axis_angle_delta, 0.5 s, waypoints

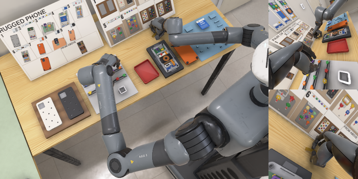R 640 -118 2, 5 0 -100, 99 -14 5, 0, tips 17 36 107, 25 56 108, 6 44 66, -13 42 59. L 560 211 104, 4 -18 -98, -49 86 -17, 21, tips 17 -28 123, 25 -66 125, 6 -65 125, -14 -66 121. Base. Camera 62 438 1147, 32 -21 -93, -61 -79 -3

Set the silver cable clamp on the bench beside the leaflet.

right position: 0.0 0.0 -0.1; rotation: -0.94 0.34 -0.08 0.2; gripper: 0.9; thumb: 0.0 -0.7 0.0; index: 0.1 0.9 0.0; middle: 0.0 0.0 0.6; ring: 0.0 -0.1 0.5
left position: 0.0 0.0 0.0; gripper: 2.1; thumb: 0.0 0.0 0.0; index: 0.0 0.0 0.0; middle: 0.0 0.0 0.0; ring: 0.0 0.0 0.0
base: 0.0 0.0 0.0
